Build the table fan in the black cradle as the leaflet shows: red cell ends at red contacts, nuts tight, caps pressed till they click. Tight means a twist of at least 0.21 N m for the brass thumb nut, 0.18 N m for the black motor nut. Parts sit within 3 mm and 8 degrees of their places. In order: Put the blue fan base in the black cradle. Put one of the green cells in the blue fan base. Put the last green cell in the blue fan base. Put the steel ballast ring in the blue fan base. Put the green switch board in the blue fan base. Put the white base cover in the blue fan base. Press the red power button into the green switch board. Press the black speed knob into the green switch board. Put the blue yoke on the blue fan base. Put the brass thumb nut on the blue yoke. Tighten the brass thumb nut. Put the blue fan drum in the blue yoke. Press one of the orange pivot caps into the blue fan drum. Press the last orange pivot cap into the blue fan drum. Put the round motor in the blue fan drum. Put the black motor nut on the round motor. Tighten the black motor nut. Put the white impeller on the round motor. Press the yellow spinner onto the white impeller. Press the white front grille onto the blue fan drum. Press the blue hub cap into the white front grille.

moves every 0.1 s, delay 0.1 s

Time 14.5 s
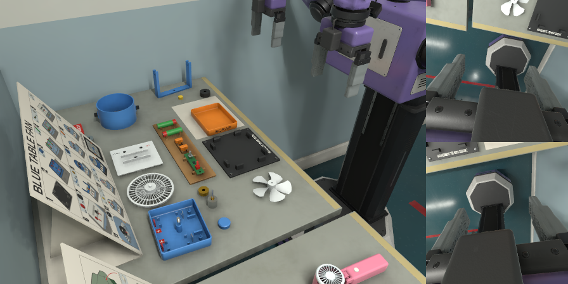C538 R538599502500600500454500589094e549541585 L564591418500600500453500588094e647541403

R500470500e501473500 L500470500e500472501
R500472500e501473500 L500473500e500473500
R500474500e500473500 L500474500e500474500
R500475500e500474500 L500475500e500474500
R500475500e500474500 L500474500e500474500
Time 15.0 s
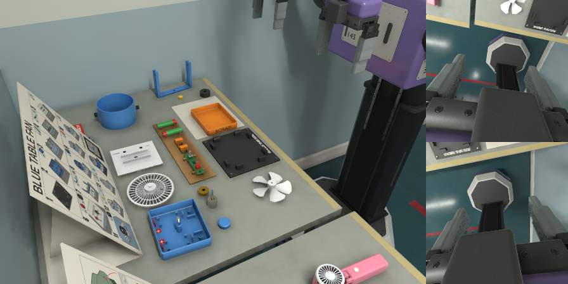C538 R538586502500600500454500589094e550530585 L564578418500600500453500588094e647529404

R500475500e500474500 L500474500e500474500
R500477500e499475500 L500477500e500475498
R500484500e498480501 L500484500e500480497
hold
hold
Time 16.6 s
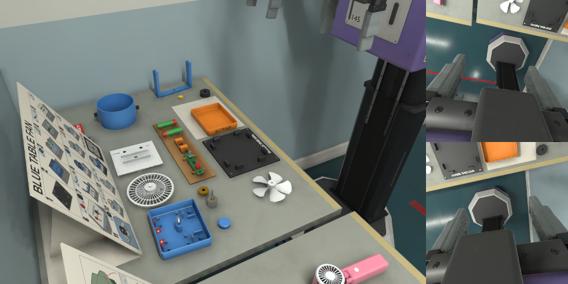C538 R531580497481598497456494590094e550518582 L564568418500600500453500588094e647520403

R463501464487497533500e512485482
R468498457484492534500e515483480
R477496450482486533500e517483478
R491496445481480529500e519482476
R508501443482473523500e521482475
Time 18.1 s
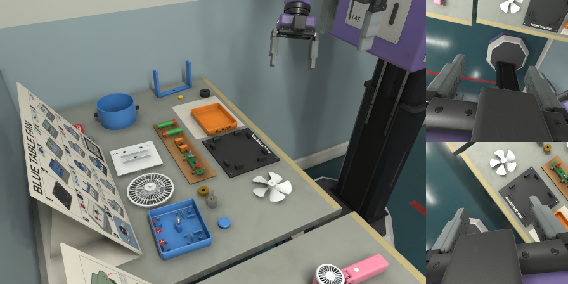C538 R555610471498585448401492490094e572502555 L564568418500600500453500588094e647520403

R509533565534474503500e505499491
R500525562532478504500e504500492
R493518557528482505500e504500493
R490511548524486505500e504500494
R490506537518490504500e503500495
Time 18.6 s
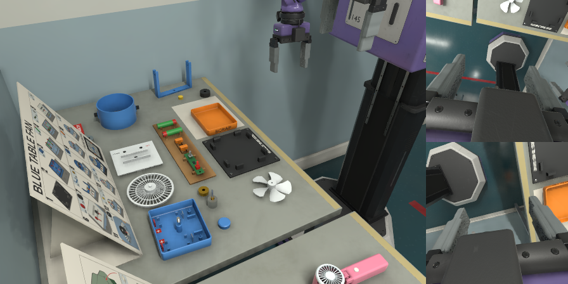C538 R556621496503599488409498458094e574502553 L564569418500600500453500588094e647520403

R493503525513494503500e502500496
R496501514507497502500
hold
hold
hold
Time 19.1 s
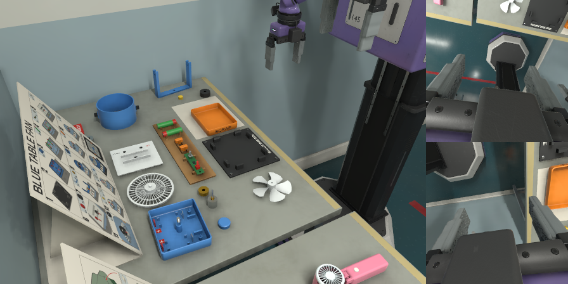C538 R554622503500600500412500453094e574502552 L564568418500600500453500588094e647520403

hold
B501500496
B502500485
B505500471
L498500502 B507500459
R498501501 B509500448
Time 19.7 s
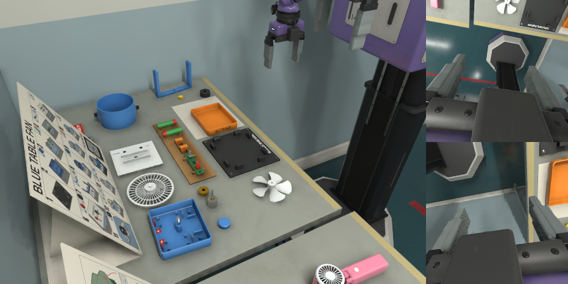C538 R552622507500600500409500458094e576502556 L558568422500600500458500591094e636520402

B510499438
L499500501 B511499431
R500500502 B512499427
L500500501 B513499425
B513499425
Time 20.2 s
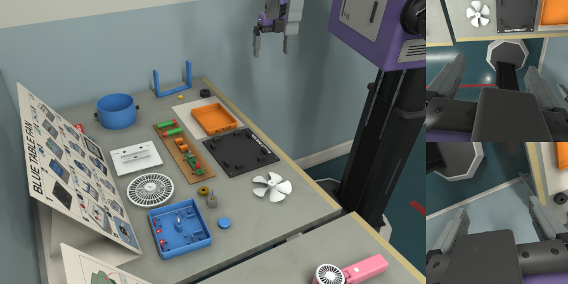C538 R546622528500600500402500482094e582502570 L531568444500600500482500598094e601520406

B512499428
B511499433
B510499440
B509499449
B507500461
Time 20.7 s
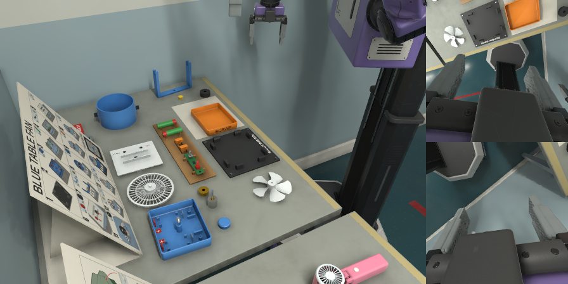C538 R546622550500600500400500507094e591502581 L510569473500600500507500600094e570520417

R500500499 B504500473
R500499498 L501500498 B502500486
L502499497 B501500499
B502500512
R500500499 B503500523
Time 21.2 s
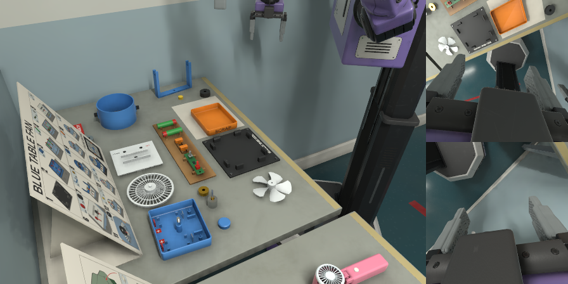C538 R547622556500600499401500514094e593502583 L506569481500600500514500599094e564520420

B504500534
R499501499 L499501499 B505500544
R499500498501499500500 B506500553
L501500498 B507500561
B508500567
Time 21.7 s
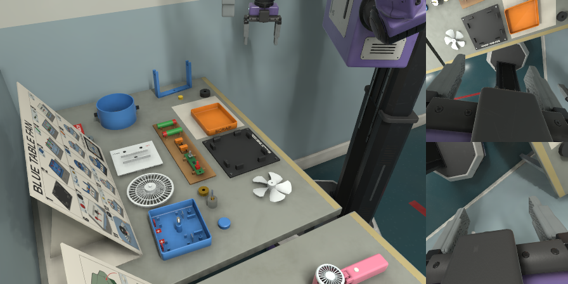C538 R539622542500600500400500497094e578502575 L510569462500600500498500600094e579520410

R500500499500500500500 B509500573
R500500500 B510501577
B510501579
B510501579
B510501579
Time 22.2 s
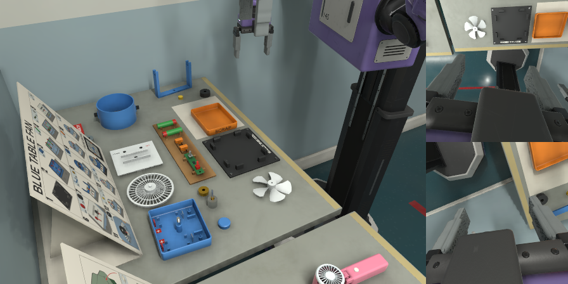C538 R530622516500600500405500469094e558502558 L525569431500600500470500596094e606520400

B510501576
B509500572
B508500566
B507500559
B506500551
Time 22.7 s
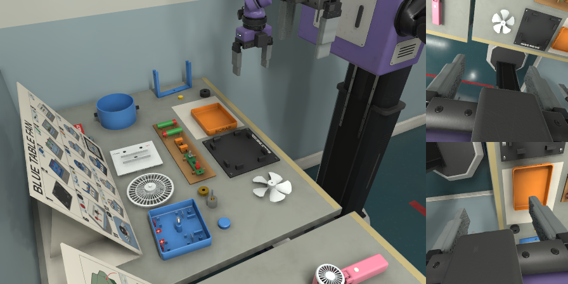C538 R528622490500600500417500445094e544502539 L546569406500600500446500584094e632520399

B505500542
B504500531
B503500520
R499500502 L499500502 B502500509
L498500502
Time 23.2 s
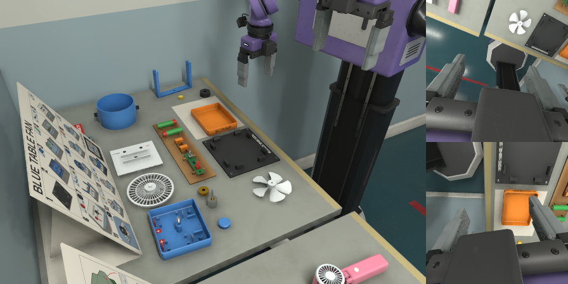C538 R530622477500600500424500435094e540502530 L559569397500600500436500577094e642520400

hold
hold
hold
hold
L500501500
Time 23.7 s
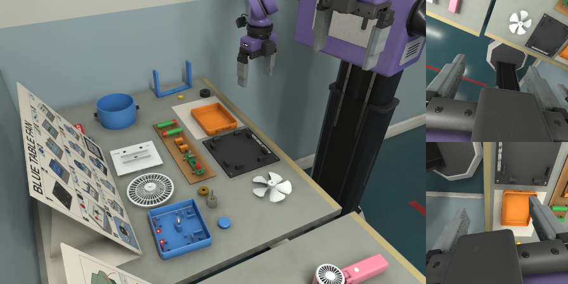C538 R530622478500600500424500435094e540502530 L558569398500600500436500577094e642520400

L500505502501501499500
L500515504502502498500e497497503
L501529506503503497500e495493507
L504543507505504496500e494489510
L509555506506505496500e492488513
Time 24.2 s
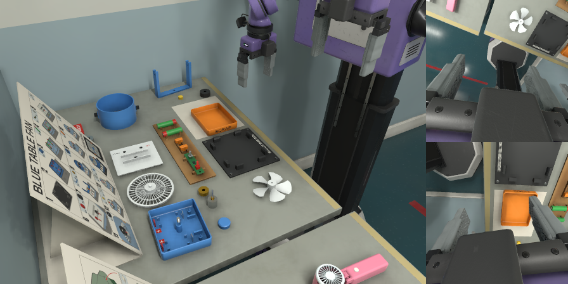C538 R530622478500600500424500435094e540502530 L558575399502600502438500578094e640518402

L514563502507504496500e491486515
L522567495506502497500e491484518
L530567487504500499500e492483520
L537562479501499502500e494483522
L542554472498498503500e495484523
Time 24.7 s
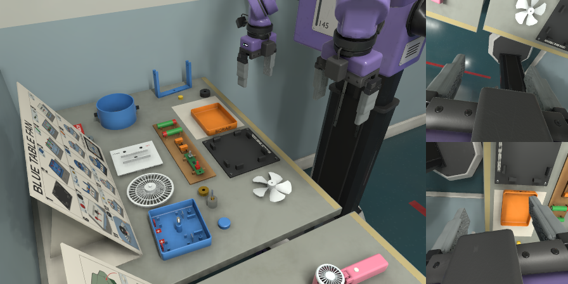C538 R530622478500600500424500435094e540502530 L566602398507599511441496581094e636512409

L545544468495496504500e495485523
L545534468493496504500e496486522
L541524470492496504500e497488520
L533516475493497503500e497491516
L523509482494498502500e498494511
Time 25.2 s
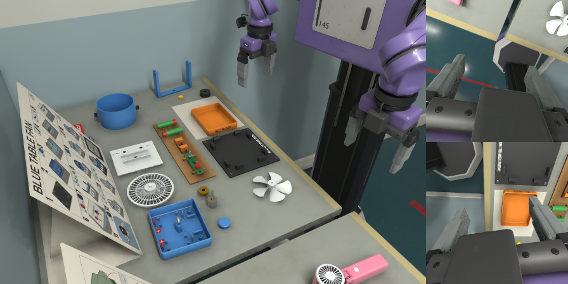C538 R530622478500600500424500435094e540502530 L584619385501600504437498578094e635506417

L513504490e498496507
L505501496498499500500
hold
hold
hold
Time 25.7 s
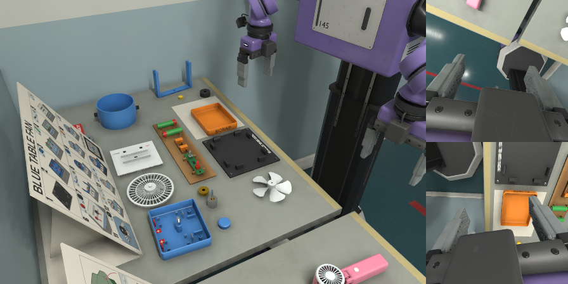C538 R530622478500600500424500435094e540502530 L589621382500600500436500577094e634505419

B505500501
B516500501
L499501499 B530500500
B542500500
B552500501
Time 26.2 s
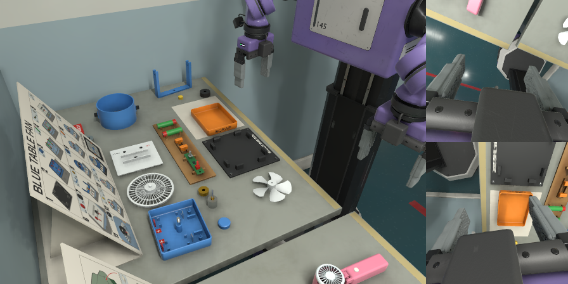C538 R524621473499600500424499435094e532502523 L583620377500600500436500577094e625505411

B559500501
B561500501
B558500501
B553500501
B544500500
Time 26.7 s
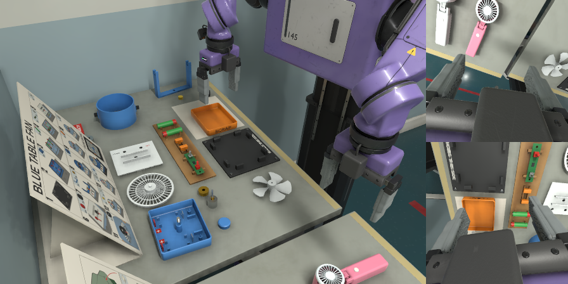C538 R499622452500600500424500435094e507502503 L558621356500600500436500577094e601506391

B532500500
B518500500
hold
hold
hold
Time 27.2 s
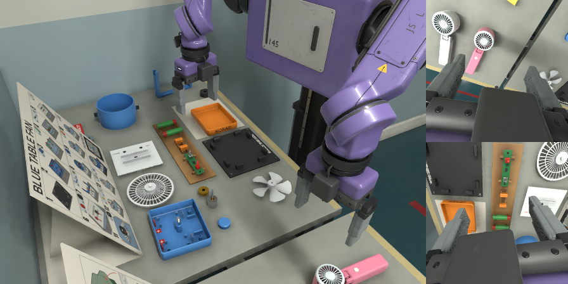C538 R490622444500600500424500435094e500502497 L549621348501600500436500576094e595506386

hold
hold
hold
hold
hold
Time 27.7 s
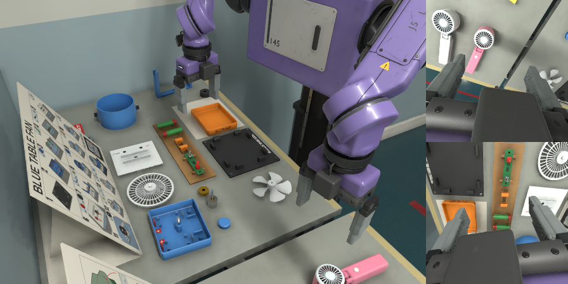C538 R490622444500600500424500435094e501502497 L549621348500600500436500577094e595506386

hold
hold
hold
R498505489500489500460
R497510478500476500460
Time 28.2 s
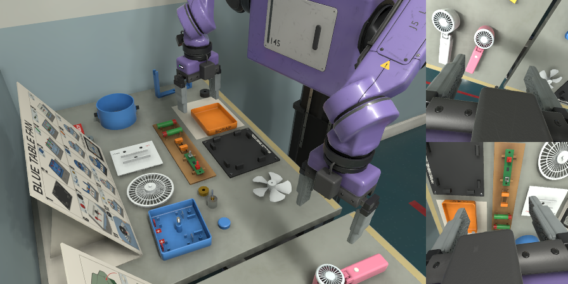C538 R490622445500600500425500434094e500502496 L549621349500600500436500577094e595506386

R494516464500462500460
R492521454500452500463
R491524448500446500500
R491525446499444500500
R492524447499444500500
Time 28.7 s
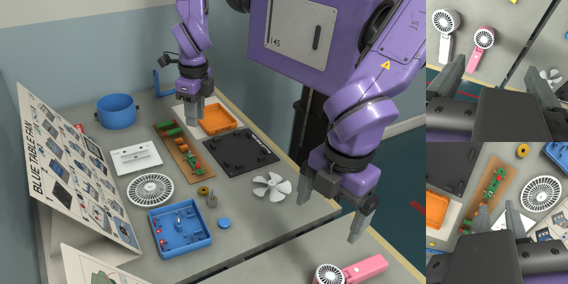C538 R488630428500600501476501403027e486515483 L549621349500600500436500577094e595505386

R492524447499443500500
R491524447499443500500
R491525446499443500500
R491525446499443500500
R491524446499443500500
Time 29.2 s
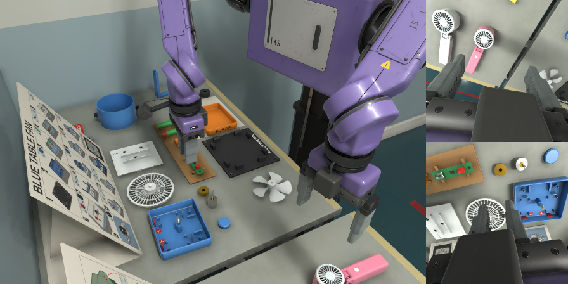C538 R484640405500600501556501417027e475537470 L549621349500600500436500577094e595505386

R491524447499444500500
R492523449499445500500
R493521456499453500500
R494516465498463500500
R496510479498477500500
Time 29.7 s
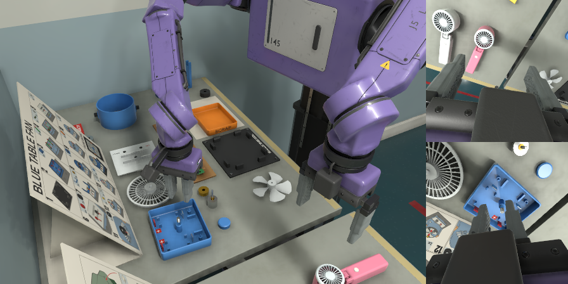C538 R481650384501600501598500480027e477560458 L549621349500600500436500577094e595505386

hold
R500501497
hold
hold
hold
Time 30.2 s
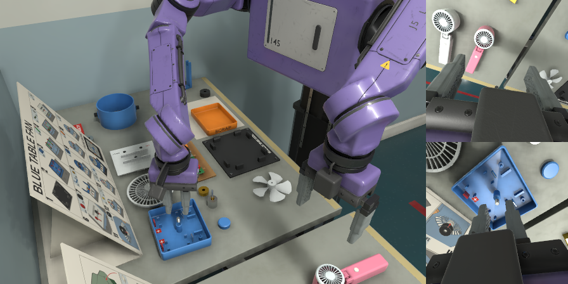C538 R480651380500600500600500495027e478563457 L549621349500600500436500577094e595506386

R499509498500500501500
R499519498
R499528498
R500530499
R500528499
R500524500
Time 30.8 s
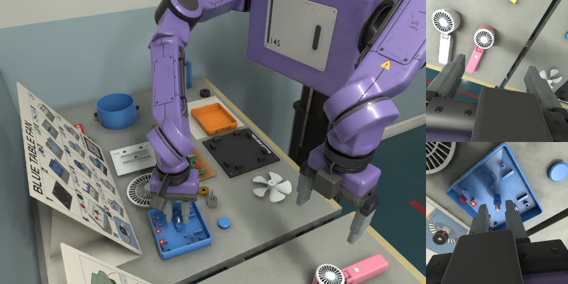C538 R480660379500600500600500495027e480570455 L549621349500600500436500577094e595505386

R500515500
hold
hold
hold
R500500500500500500473
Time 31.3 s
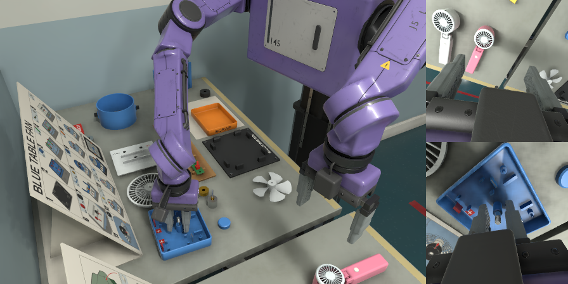C538 R480665379500600500600500495027e481572454 L549621349500600500436500577094e595505386

hold
hold
hold
R500498500
R500486500
R499472503
